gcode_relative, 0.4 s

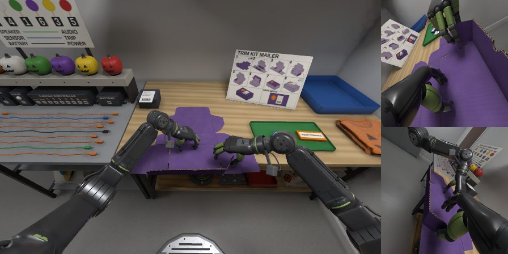R 416 -136 59, 9 24 -97, 33 91 26, 52, tips 15 12 124, 24 80 126, 6 79 125, -10 40 66, -22 39 60. L 500 17 17, 0 1 -100, -31 95 1, 50, tips 15 -14 124, 24 -80 125, 6 -79 125, -10 -40 66, -21 -39 59. Base. Head 0 46. Camera 99 -1 574, 69 0 -72, 1 -100 0

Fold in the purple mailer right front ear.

T1 G91 G1 X-8.6 Y52.3 Z-3.8 A-2.4 B0.4 C12.8 S49.2
T1 M100 (thumb) 0.0 1.1 0.0
T2 G91 G1 X0.4 Y0.4 Z-0.3 A0.0 B0.0 C0.0 S55.0
T2 M100 (thumb) 0.3 -0.9 -0.1
